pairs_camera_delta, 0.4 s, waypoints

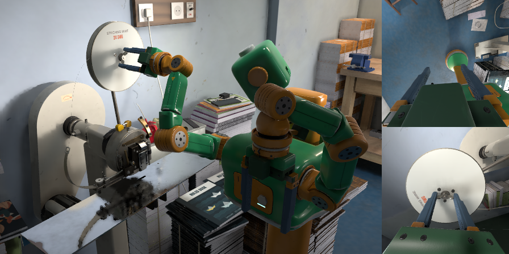R -207 -218 1095, -79 -22 57, -29 96 -3, 41. L 142 169 663, 1 93 37, -68 -27 68, 80. Camera 656, -1 -93 -37

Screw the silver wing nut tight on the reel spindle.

R: position x=+0 y=-1 z=+0 rotation rx=+0.2 ry=-0.2 rz=+0.4 grip=+15 | L: position x=+0 y=+0 z=+0 rotation rx=+0.0 ry=+0.0 rz=+0.1
